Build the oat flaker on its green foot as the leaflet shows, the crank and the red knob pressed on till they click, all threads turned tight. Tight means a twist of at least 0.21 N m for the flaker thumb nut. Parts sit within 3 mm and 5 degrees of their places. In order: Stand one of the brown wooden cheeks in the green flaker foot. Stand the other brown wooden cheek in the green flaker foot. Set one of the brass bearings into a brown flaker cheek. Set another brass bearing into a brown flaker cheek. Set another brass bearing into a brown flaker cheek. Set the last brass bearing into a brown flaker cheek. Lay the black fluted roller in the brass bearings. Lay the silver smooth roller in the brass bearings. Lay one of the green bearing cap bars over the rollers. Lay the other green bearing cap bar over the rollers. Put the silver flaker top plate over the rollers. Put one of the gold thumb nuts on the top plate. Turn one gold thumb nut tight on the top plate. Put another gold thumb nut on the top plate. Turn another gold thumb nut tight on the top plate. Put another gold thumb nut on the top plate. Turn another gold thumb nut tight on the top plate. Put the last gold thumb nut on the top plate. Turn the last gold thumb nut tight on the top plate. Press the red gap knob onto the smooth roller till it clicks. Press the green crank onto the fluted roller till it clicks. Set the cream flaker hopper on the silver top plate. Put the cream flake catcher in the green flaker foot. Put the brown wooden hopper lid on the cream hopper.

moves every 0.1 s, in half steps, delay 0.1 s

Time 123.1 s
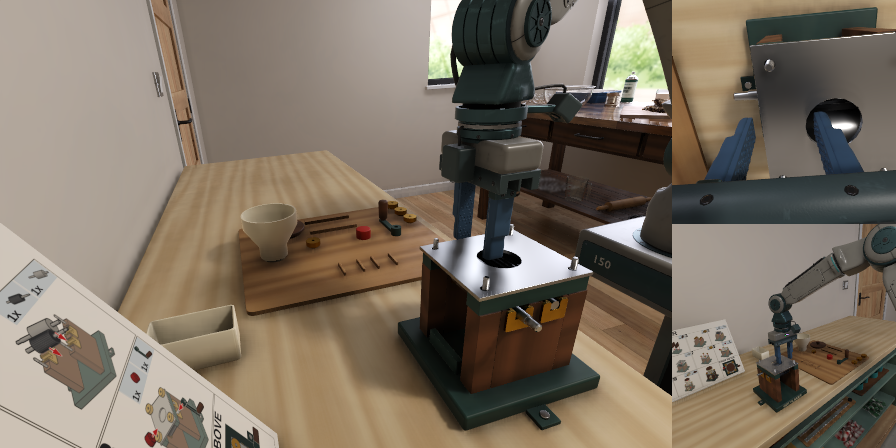C523 R537552349501600500528499404048e603457397

R500470512500496500500
R499464538500486500500
R498478578500470500500
R498496613500456500500
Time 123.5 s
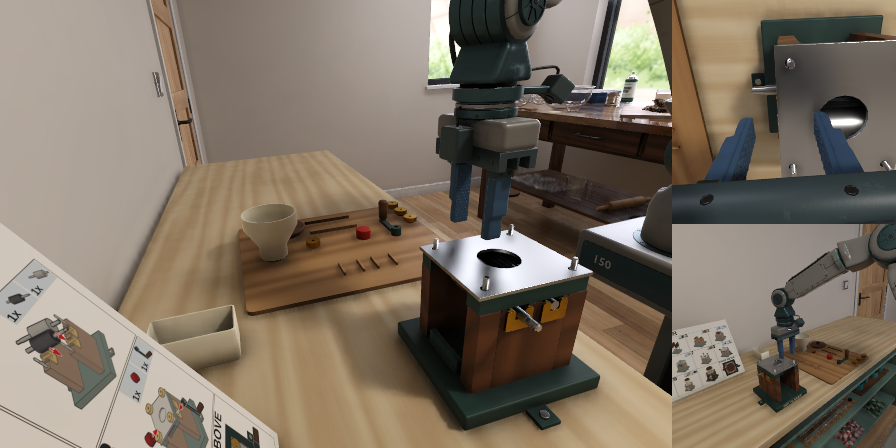C523 R537546358501600499539499408048e607455401

R499504629500450500500
R500508631500450500500e526494554
R499508629500448500500
R498510632500448500500
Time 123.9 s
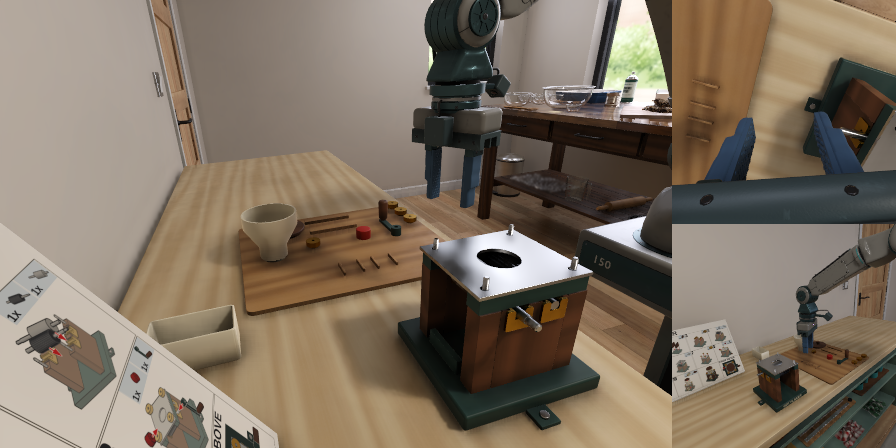C523 R536547385501600499569498428048e613453412

R497510630503448501500
R499512629503450501500
R499516629500452500500
R499526629500454500500e501516563
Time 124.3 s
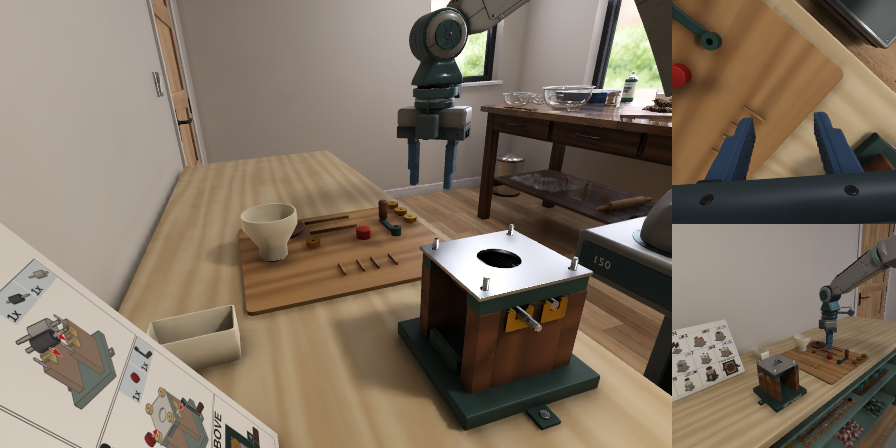C523 R536550412501600499590499457048e616454422

R498536628501458502500e496524568
R498546620501466502500
R498554609500472500500
R499552587502480499500
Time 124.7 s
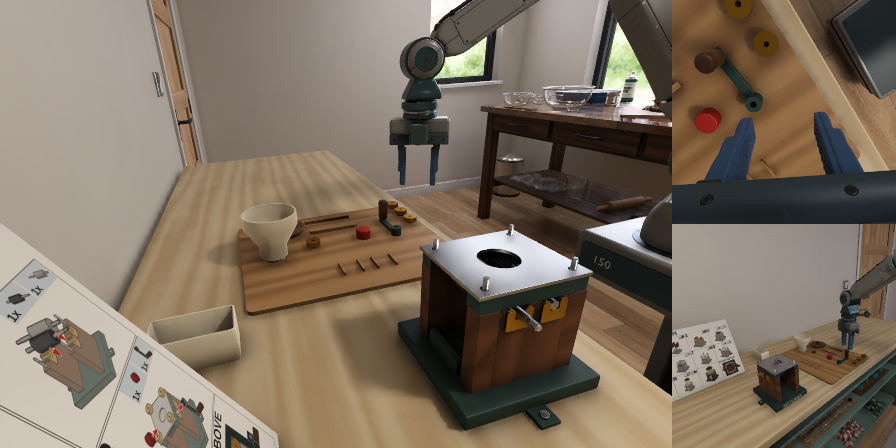C523 R535559438501600498598499482048e614460436

R501542563502486499500
R500524535
R499510514501498502500
hold
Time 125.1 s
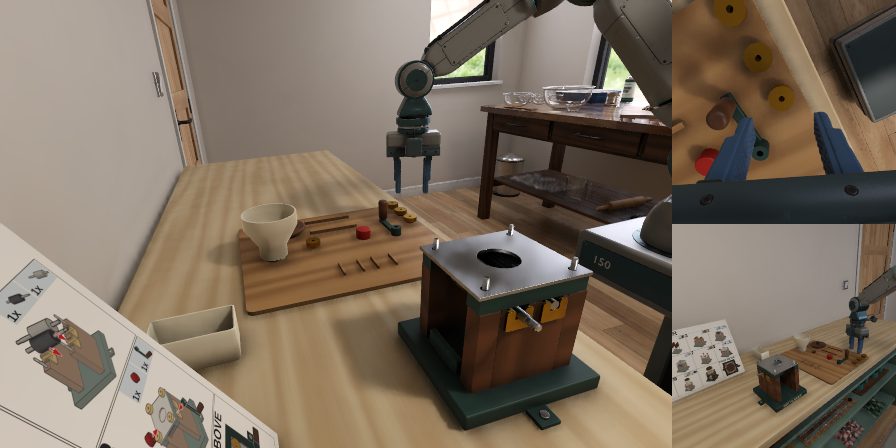C523 R535566447501600499599499489048e613464441

hold
R499524498500500500496
R497550499
R498568501
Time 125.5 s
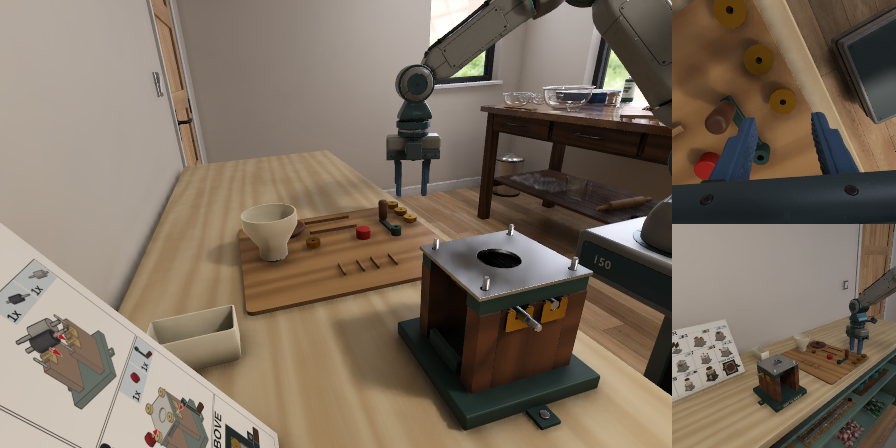C523 R535571447501600499599499489044e611466443

R500568500
R502556499
R499538498
R498518501
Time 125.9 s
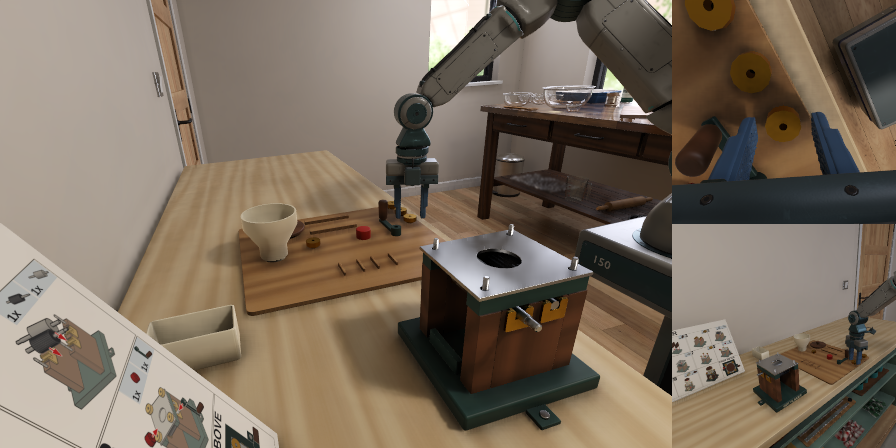C523 R535582447501600499599499489044e606470445

hold
R500500500
hold
R500498500500500500474
R500498500
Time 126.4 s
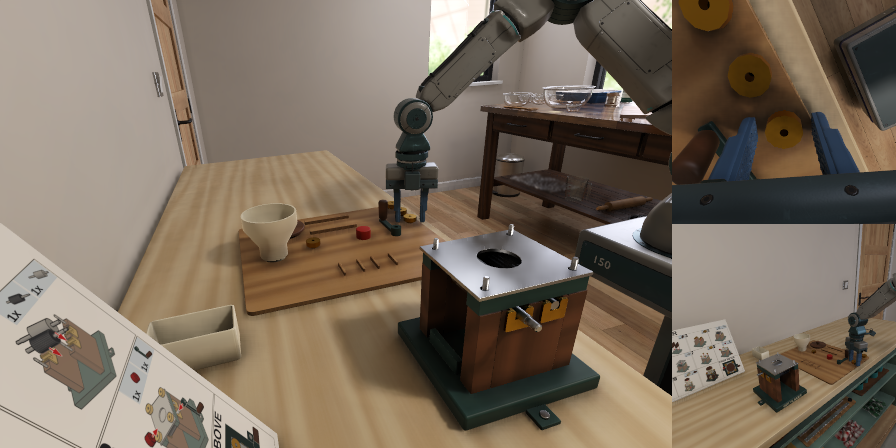C523 R535583447501600499599499489044e605470445

hold
hold
R500496500
R501480497500498500500
R503460489500492500500
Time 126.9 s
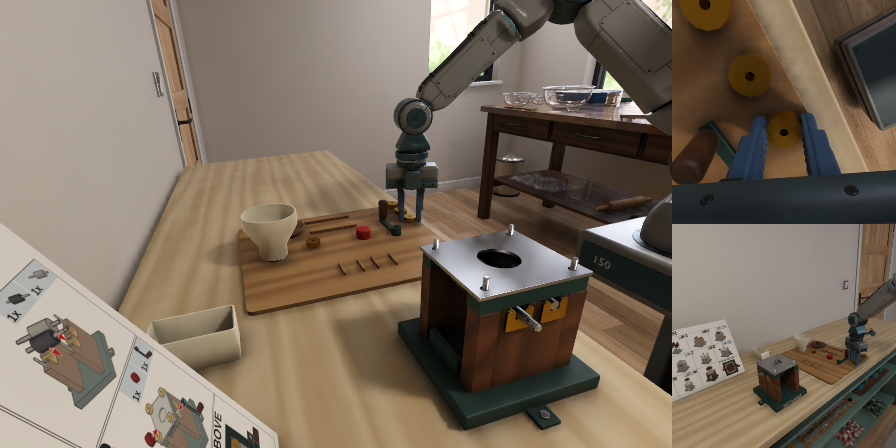C523 R535583447501600499599499489027e606470445

R507448461500470500500e525476487
R510446428500448500500
R515450409500434500500
R515452402500428500500
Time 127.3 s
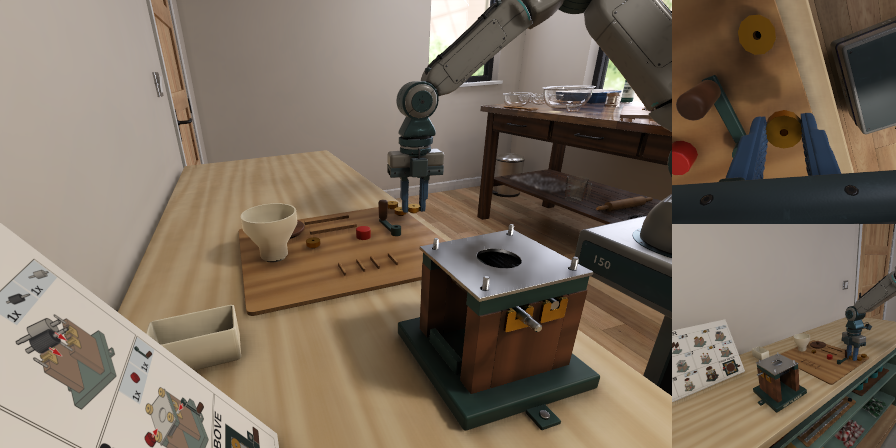C523 R536572437501600499599499515027e611464440

R515454402500426500500
R515456402500426500500
R515456402500426500500
R515454402500426500500e510490485
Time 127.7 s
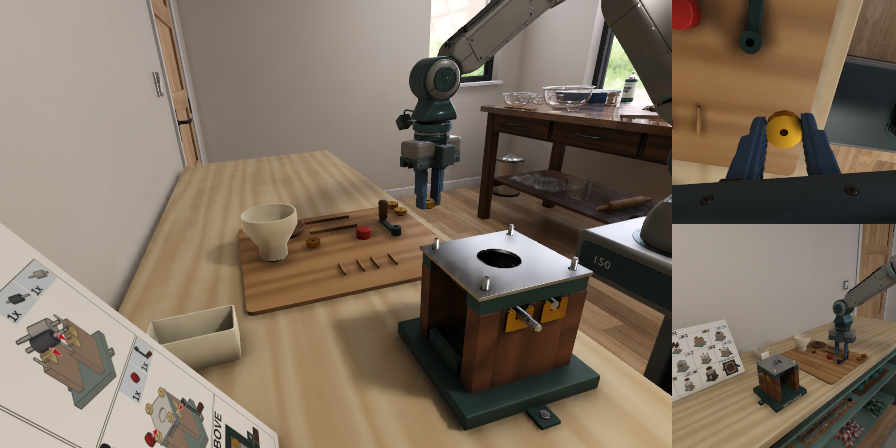C523 R540562416501600500577500564027e615459434

R515454402499428498500
R517454404499428498500
R515454402499428498500
R515456402500426500500
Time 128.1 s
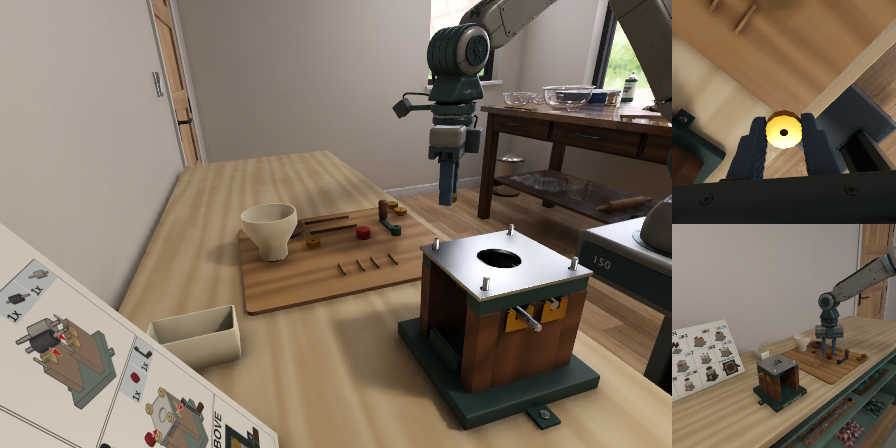C523 R543552395501600500533500594027e615458431

R514456403498426501500
R514454403498426501500
R514454403499428498500
R514458403499428498500
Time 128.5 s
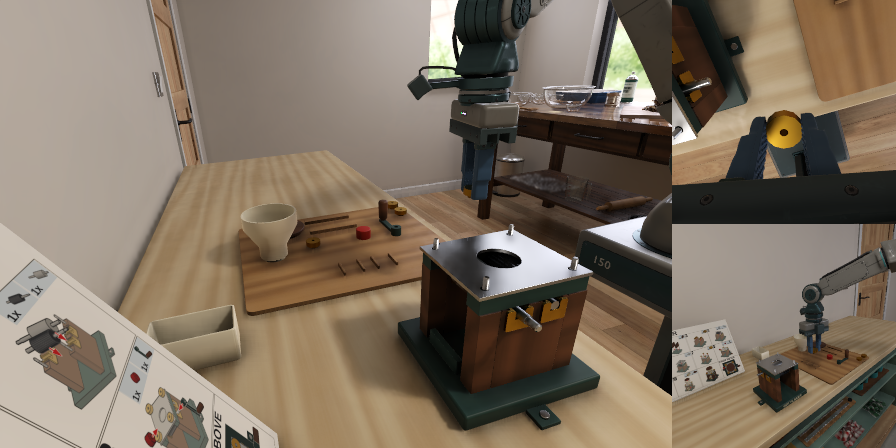C523 R547543375501600500480501598027e611459429

R514466407500430500500
R515480416500438500500e444528489
R508506444500458500500e444536504
R502528476500480500500e459530509
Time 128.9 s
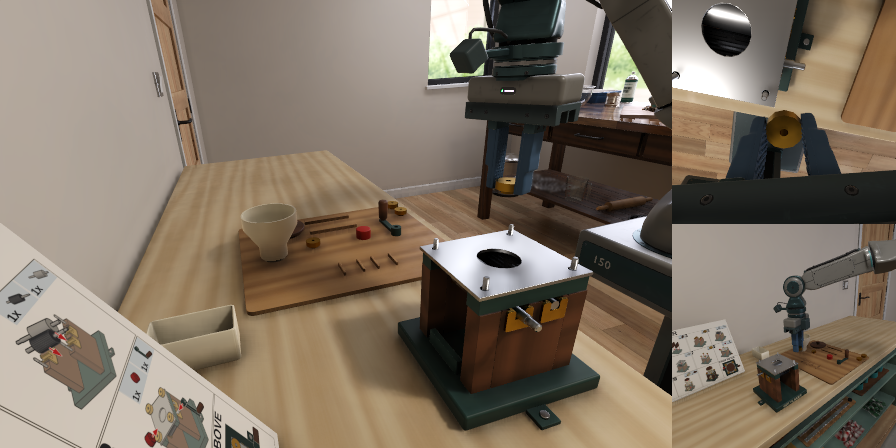C523 R550537356501600500437501578027e600464427

R501526495
hold
hold
hold
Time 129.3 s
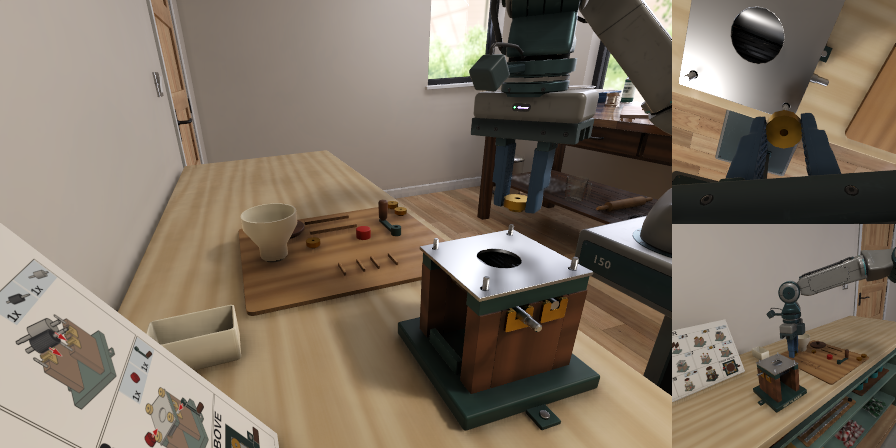C523 R550541354501600500433501574027e598466427

hold
hold
R500506500500490500500
R498512501500480500500
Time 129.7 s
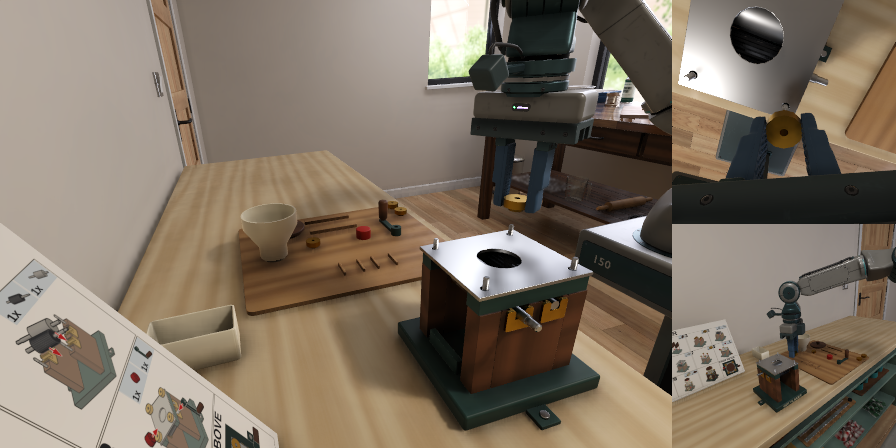C523 R550542354501600500431501573027e597467427

R497518499500474500500e474528518
R499520498500472500500e464540526
R500520500499480498500e468538524
R500520500e477528516
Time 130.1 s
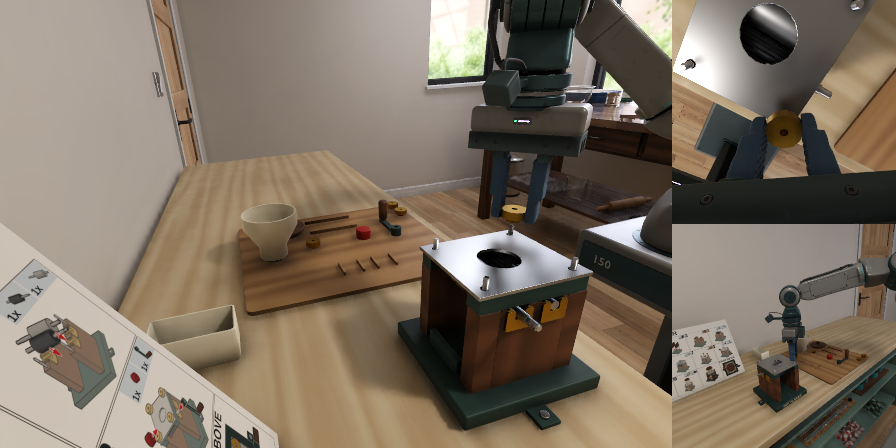C523 R550546354502600500420501560027e591473431

R500518500e483524510
R500516500e485520509
R500510500e491512508
Re498504504
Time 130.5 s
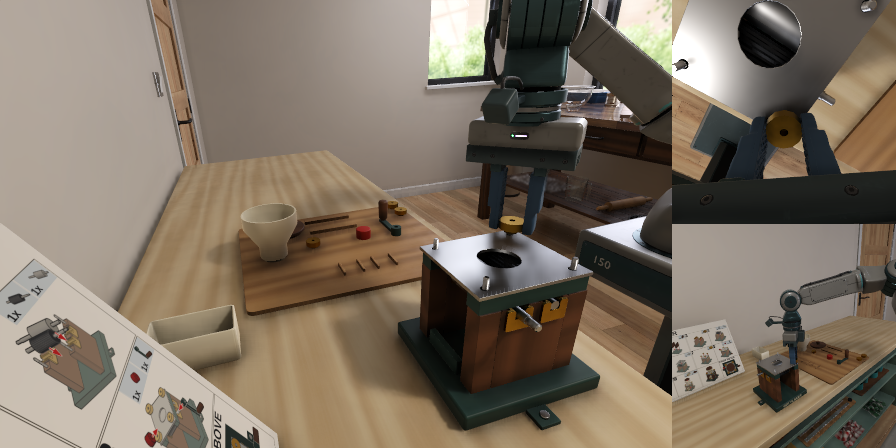C523 R550549354502600500419501559027e588477433

hold
hold
R500504500500536500500
R500504500500574500500
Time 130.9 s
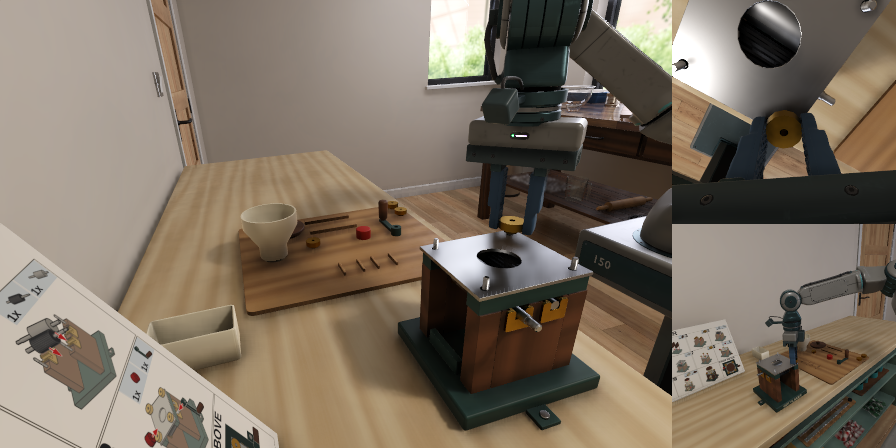C523 R550549354502600500425501566027e589476432

R500504500500600500500
R501504502500612500500
R501504502500616500500e539454467
R501504502500618500500
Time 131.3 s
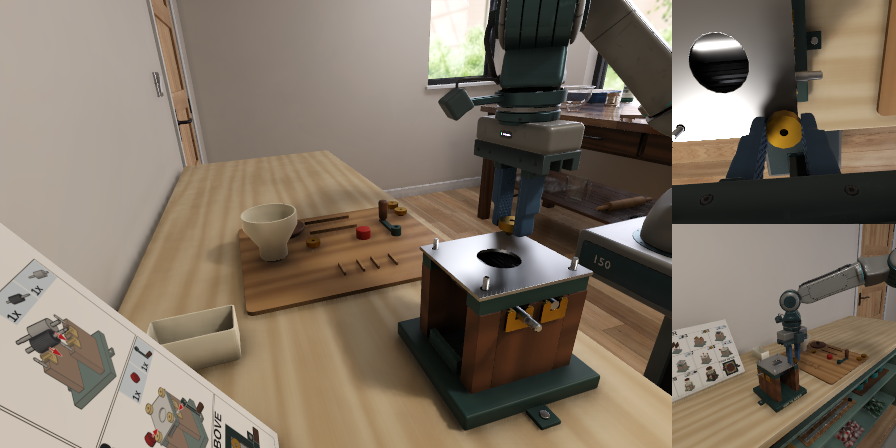C523 R549549354502600500492500600027e596467426

R501504502500618500500
R501504502500618500500
R501504502500618500500
R503504501500618500500e533472459
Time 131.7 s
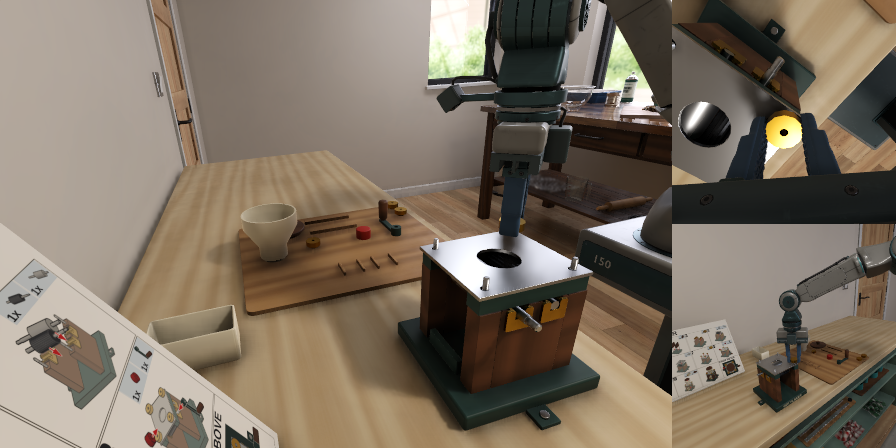C523 R549548355501600499569500573027e604459417

R503504501500618500500
R503504501500618500500
R503504501502618499500
R503504501500618500500
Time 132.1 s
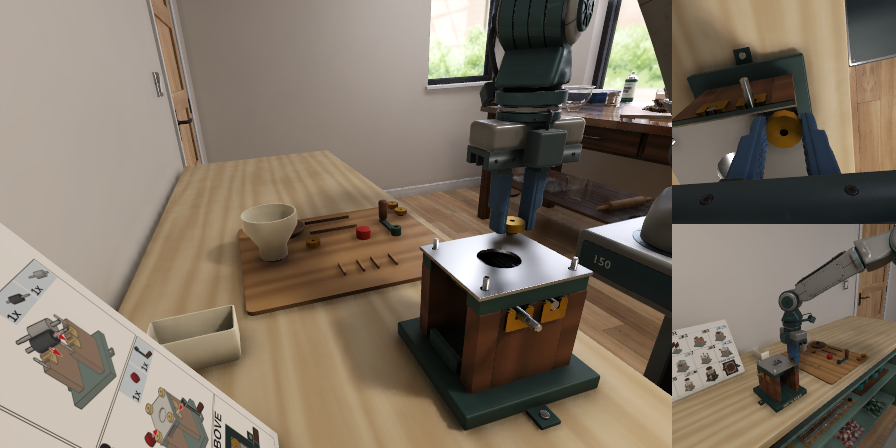C523 R549548355501600500600499497027e610454409

R503504501500618500500e518490473
R503504501499618498500
R503502501499618498500
R504502500499618498500
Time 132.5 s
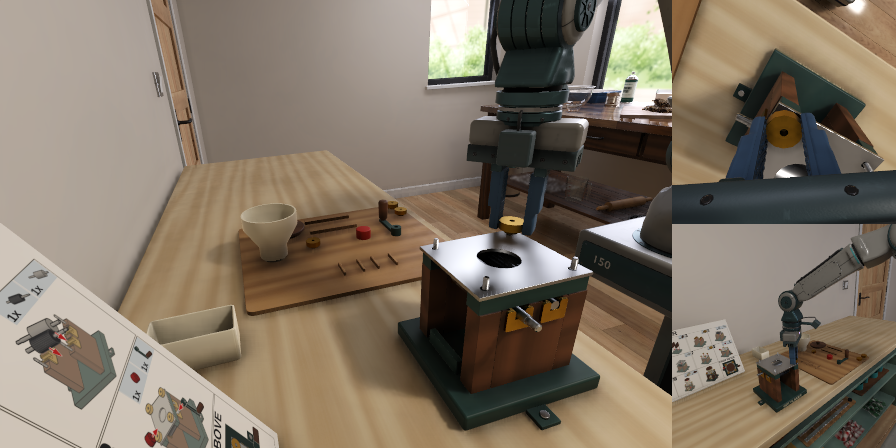C523 R549548355500600500564500423027e614452403

R504502500499618498500
R504502500499618498500
R502502499499618498500
R502502499499618498500
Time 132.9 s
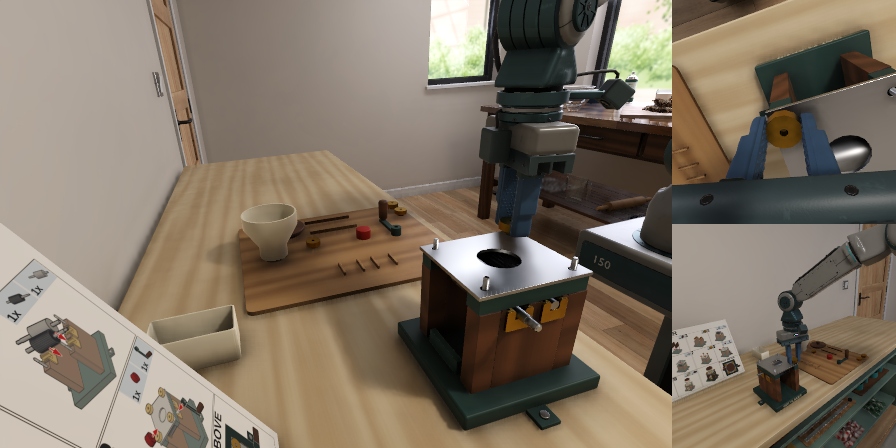C523 R549548354500600500485500401027e616451398

R502502499499618498500e505498490
R502502499500618500500
R502502499498618501500
R502502499498618501500
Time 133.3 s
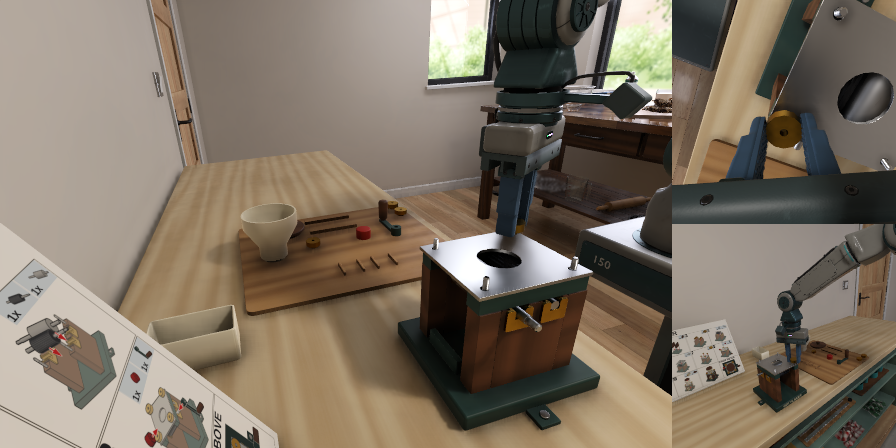C523 R549548354501600501423501437027e617451396

R502502499498618501500
R502500499498618501500
R500500500498618501500
R500500500498618501500
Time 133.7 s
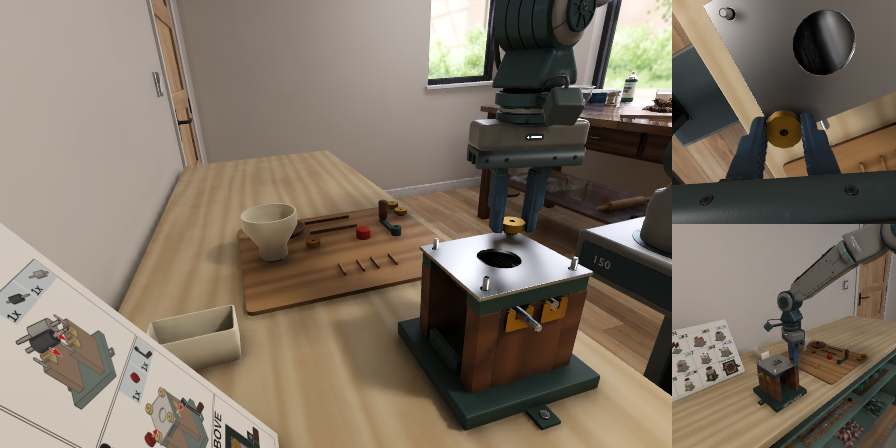C523 R549548354501600501403501526027e619450392

R500500500498608501500
R500500500498590501500
R500500500500554500500
R500500500500522500500
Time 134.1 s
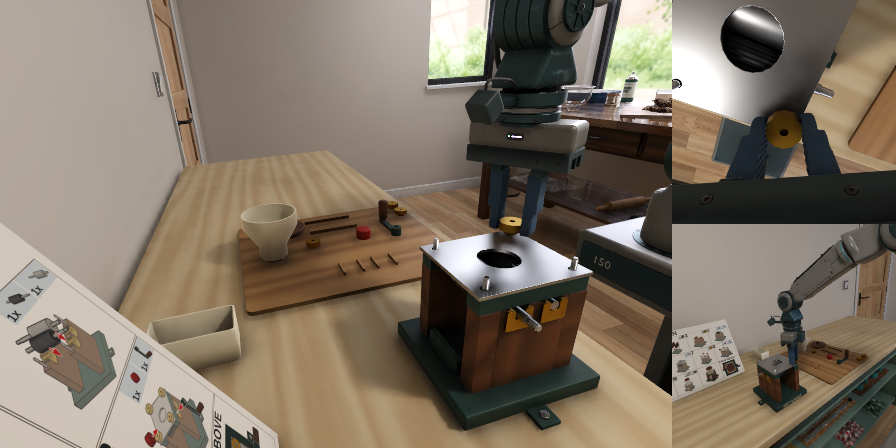C523 R549548354501600500437500578027e620450390

hold
hold
R502500499500462500510e497500511
R502500499500422500500
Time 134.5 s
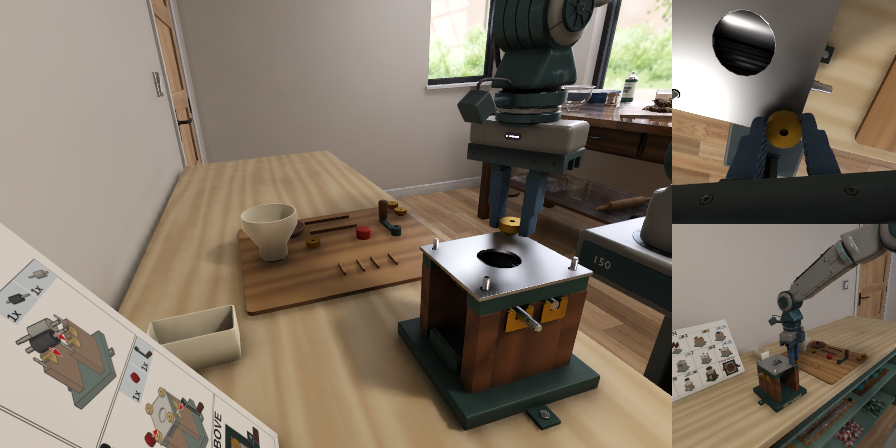C523 R550549354501600500432501573037e620450391

R501500502500396500500
R500500500500386500500
R500500500500380500500
R500500500500378500500
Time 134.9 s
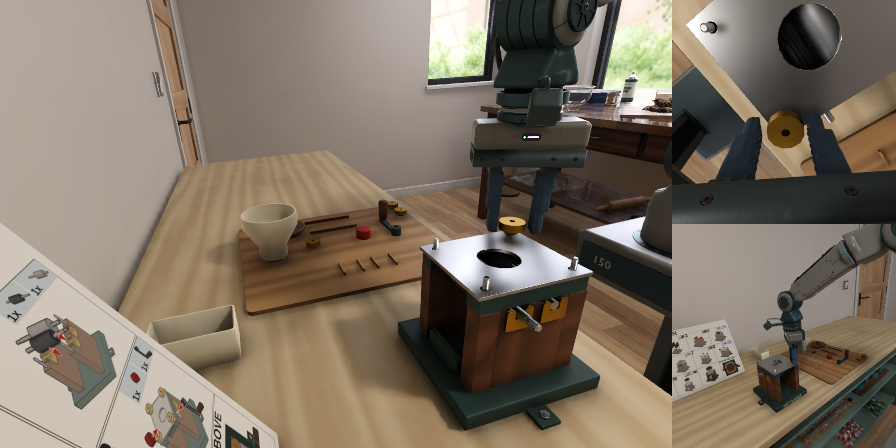C523 R550548354501600501401501513037e619450392

R500500500500380500500
R502500499500380500500e491502520
R501500502500380500500
R501500502500380500500
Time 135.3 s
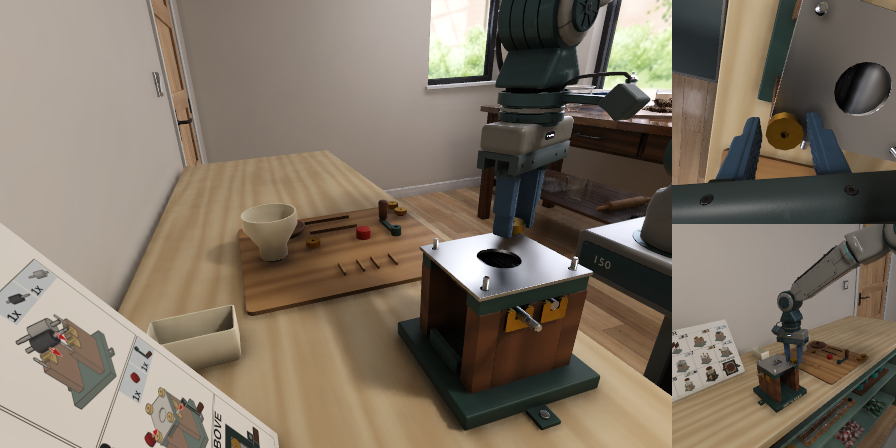C523 R550549354501600500434501424037e617451396

R500500500500378500500
R500500500500378500500
R499500503500380500500
R501500502500380500500e487506524
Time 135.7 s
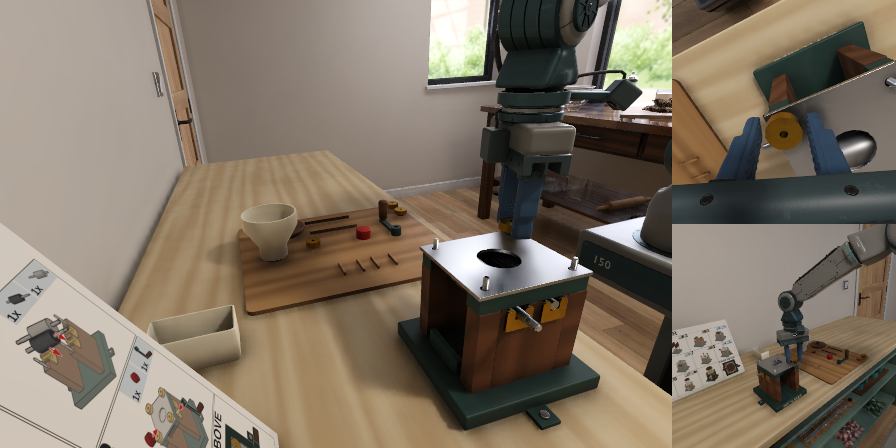C523 R550549355500600500516500401037e616451399

R500500500502380499500
R498500501500380500500
R500500500500380500500
R501500502500380500500e483510529
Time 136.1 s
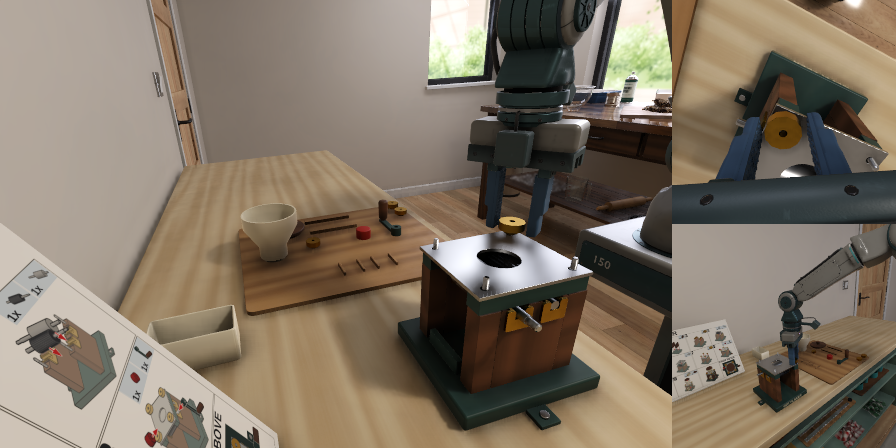C523 R550549355501600499586499449037e613453405

R500500500500380500500
R498500501500378500500
R500500500501378502500e473518540
R498500501501380502500
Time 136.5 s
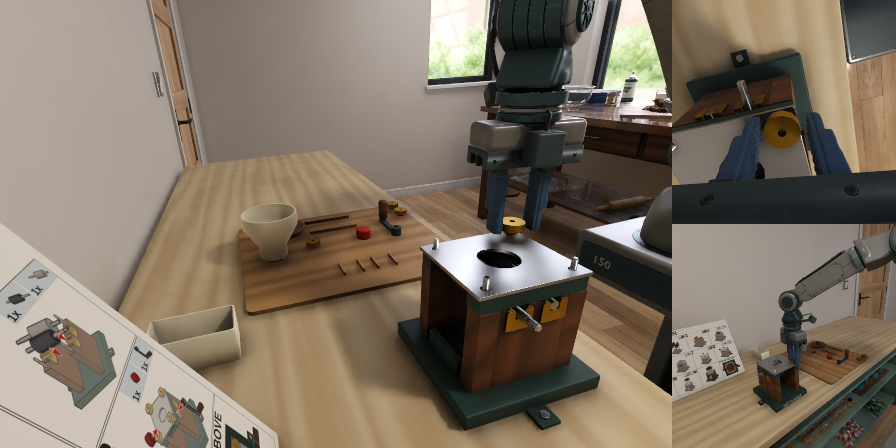C523 R550548355501600500594499534037e608456412

R498500501500380500500
R500500500500382500500
R500500500500392500500
R500500500500408500500
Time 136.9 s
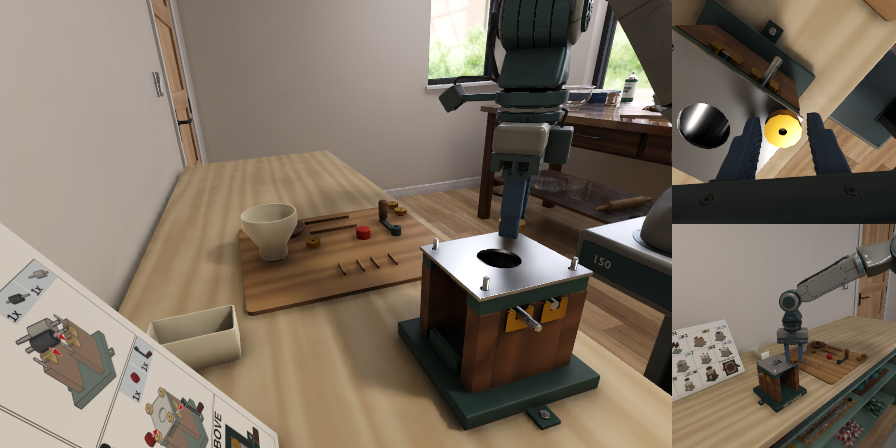C523 R550549355501600500545500589037e603460419

R499500498500444500500
R500500500500478500500
hold
hold
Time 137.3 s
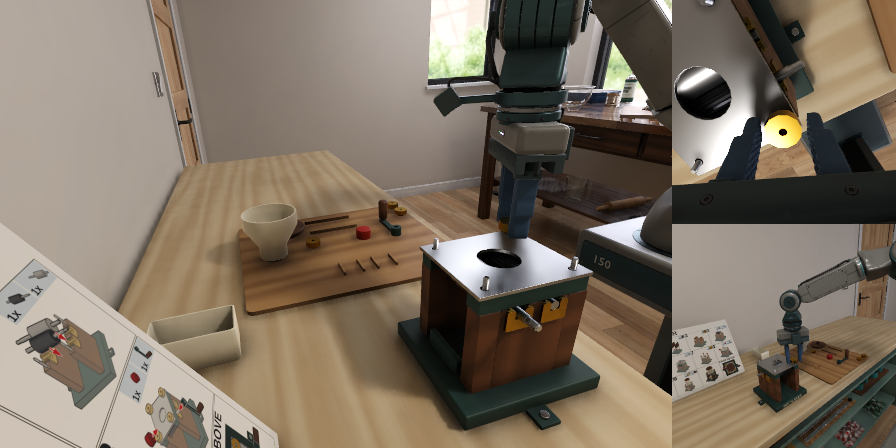C523 R550549355501600500512500599037e600463423

R500502500500540500463e507492489
R500502500500578500500
R502502499500604500500
R501502502500614500500
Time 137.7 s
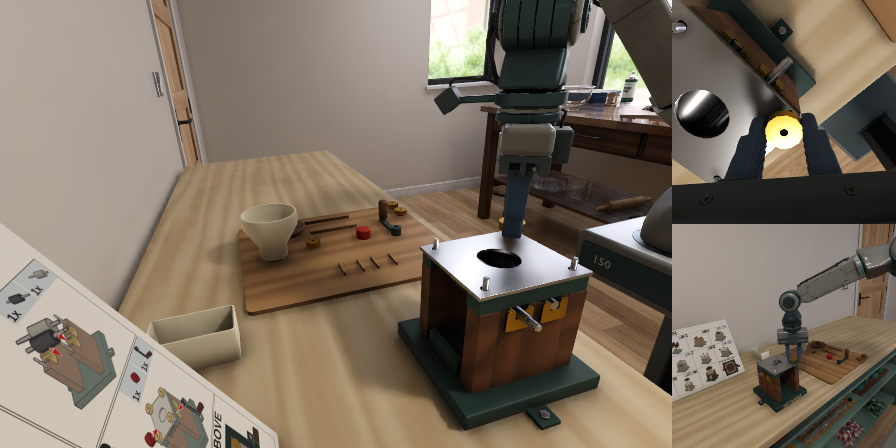C523 R549549354501600499555500583028e603460419

R503502501501620497500
R504502502500622500500
R504502502500622500500e527482463
R504502502502620499500
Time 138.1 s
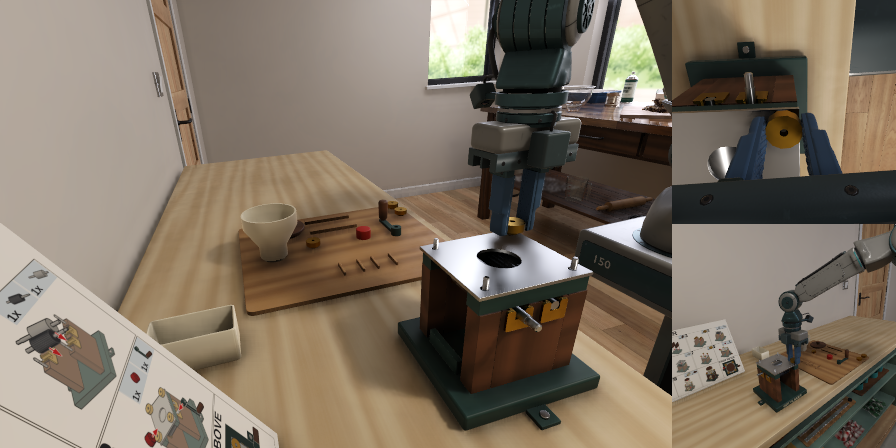C523 R549549355500600499599500511028e610454410

R504502502501620497500
R503502501499622498500
R503502501500622500500
R503500501500620500500
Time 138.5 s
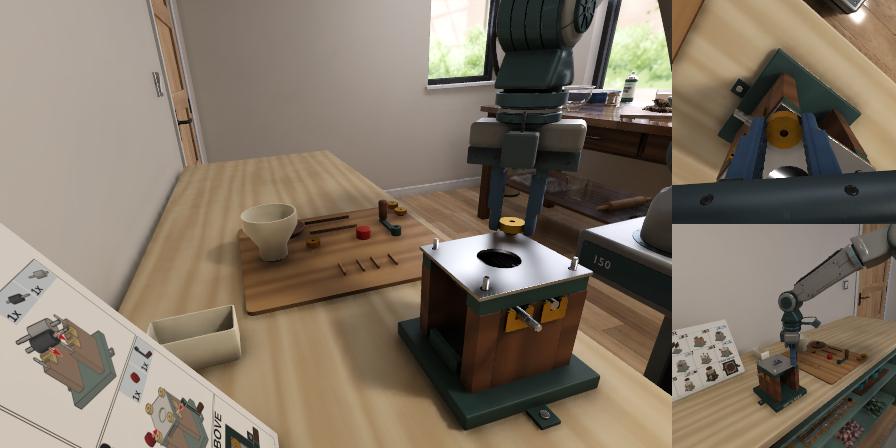C523 R550549355500600500572500430028e614452403

R503500501499620498500
R502500499499620498500e507498484
R502500499499622498500
R502500499499622498500
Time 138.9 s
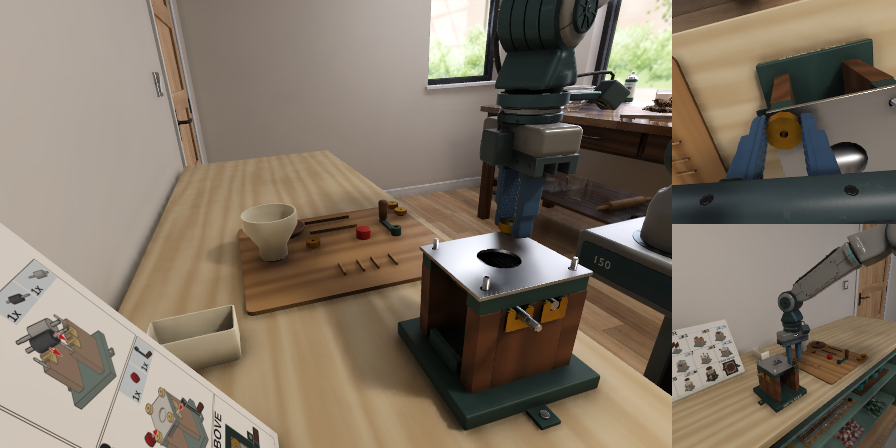C523 R550549354501600500493500400027e616451398

R502500499500620500500
R500500500500620500500
R500500500500620500500
R501500502498620501500
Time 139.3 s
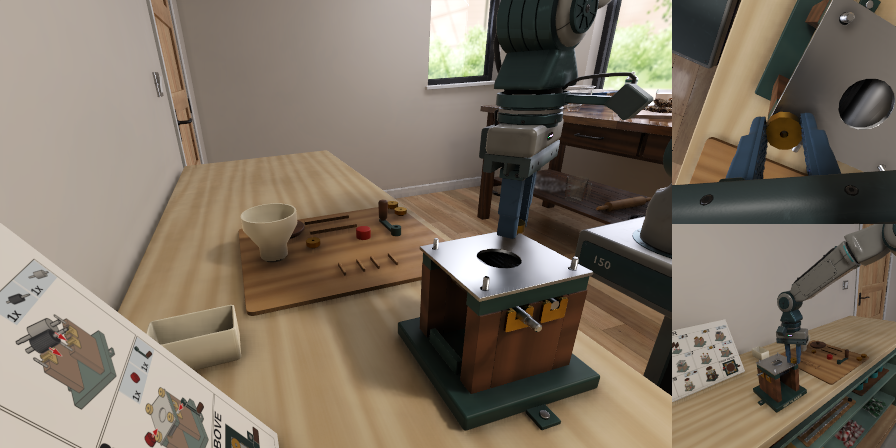C523 R550549354501600501419501442027e618451395

R501502502498622501500
R501502502500622500500
R501502502500620500500e503498493
R501500502500618500500
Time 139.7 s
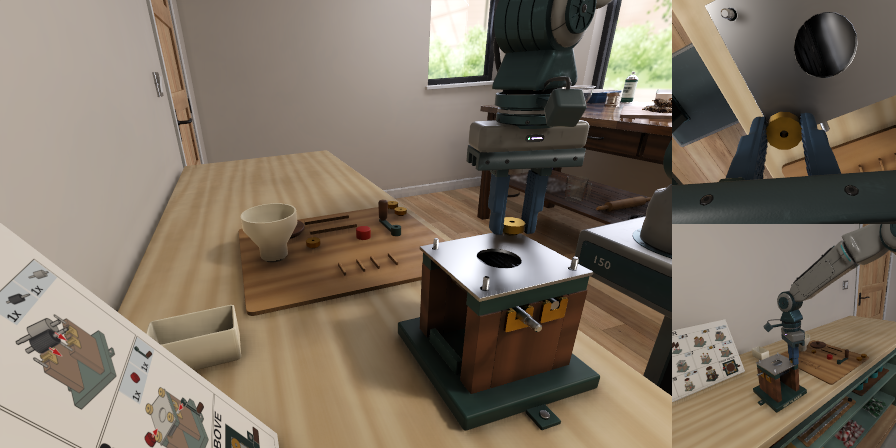C523 R549549354501600500401501515027e619450392

R502500503500610500500
R502500503500594500500
R502500503500558500500
hold
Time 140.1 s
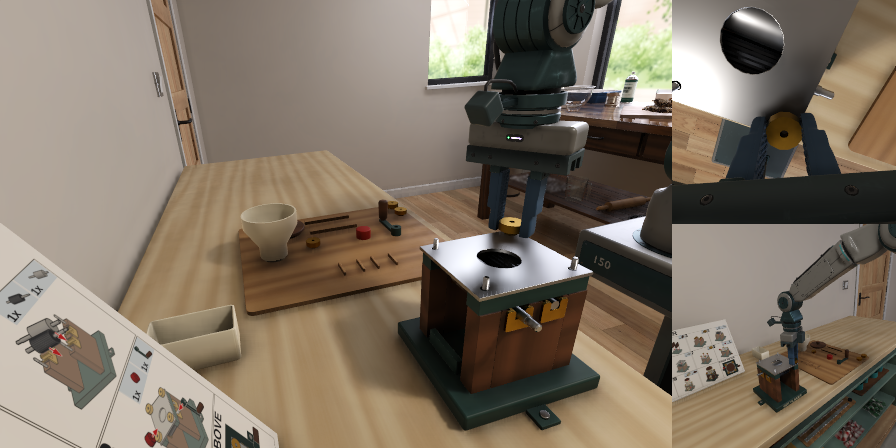C523 R549549354501600500438500579027e620450390

hold
hold
R503500501500462500510
R503500501500422500500
